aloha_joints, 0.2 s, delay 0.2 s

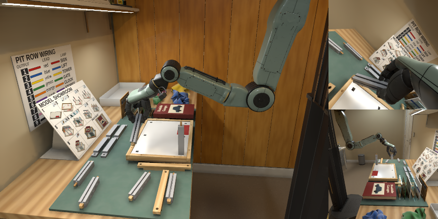R joints -5 5 108 -12 -70 0, 630 14 183, 12 -19 -97, 99 3 12, 18, tips 20 37 148, 30 74 150, 8 73 149, -13 51 67. Torso joints 843. Base. Camera 329 914 581, 19 -92 -36, -98 -19 -3
[-0.087, 0.086, 1.891, -0.207, -1.215, -0.004, 0.16, 0.020, 0.037, 0.148, 0.030, 0.074, 0.150, 0.008, 0.073, 0.149, -0.013, 0.051, 0.067, 0.843, 0.000, 0.000, 0.000]

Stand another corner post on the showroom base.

[-0.011, 0.088, 1.845, -0.382, -1.131, -0.205, 0.03, 0.023, 0.062, 0.139, 0.029, 0.062, 0.145, 0.007, 0.063, 0.144, -0.013, 0.051, 0.068, 0.843, 0.000, 0.000, 0.000]
